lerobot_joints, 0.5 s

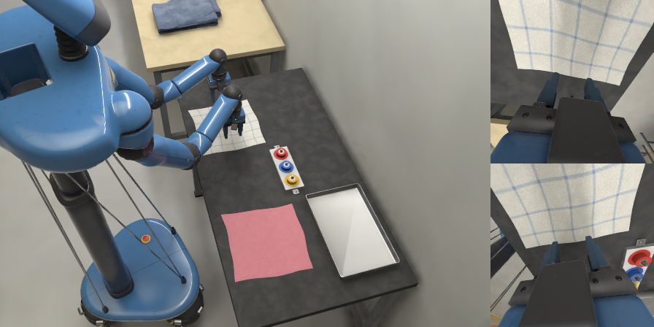R joints -29 30 75 0 -105 -46, 542 43 75, 0 0 -100, 97 -26 0, 51. L joints 5 28 78 0 -106 -110, 598 263 75, 0 0 -100, -97 25 0, 51. Torso joints 732. Base. Camera -93 -1091 1508, 33 53 -78, 86 -51 2
{"right_j1.pos": -29.1, "right_j2.pos": 30.0, "right_j3.pos": 75.0, "right_j4.pos": 0.1, "right_j5.pos": -105.1, "right_j6.pos": -46.0, "right_grip.pos": 54, "left_j1.pos": 5.1, "left_j2.pos": 28.5, "left_j3.pos": 77.7, "left_j4.pos": -0.2, "left_j5.pos": -106.1, "left_j6.pos": -109.5, "left_grip.pos": 55, "t1.pos": 732.4, "forward.pos": 0.0, "left.pos": 0.0, "turn_left.pos": 0.0}

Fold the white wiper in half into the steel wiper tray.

{"right_j1.pos": -28.9, "right_j2.pos": 29.4, "right_j3.pos": 69.7, "right_j4.pos": 0.2, "right_j5.pos": -99.1, "right_j6.pos": -49.4, "right_grip.pos": 54, "left_j1.pos": 4.7, "left_j2.pos": 27.1, "left_j3.pos": 73.5, "left_j4.pos": -0.2, "left_j5.pos": -100.5, "left_j6.pos": -105.9, "left_grip.pos": 55, "t1.pos": 732.4, "forward.pos": 0.2, "left.pos": -0.3, "turn_left.pos": 0.0}
